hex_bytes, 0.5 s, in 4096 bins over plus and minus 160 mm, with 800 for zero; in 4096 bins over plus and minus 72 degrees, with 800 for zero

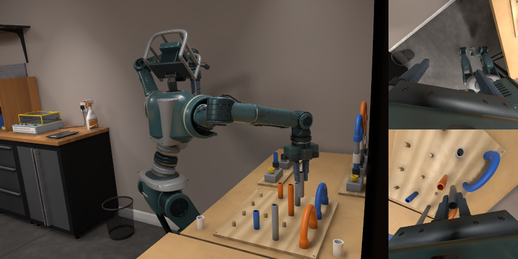R 347 434 1092, -1 100 -1, 97 1 23, 20. L -4 174 1861, 0 100 -1, 25 -1 -97, 110. Base. Camera 585, -2 21 98, 100 8 0

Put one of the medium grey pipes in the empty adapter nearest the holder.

C1DC0A76B800800800FF0800800800800800800000800800800
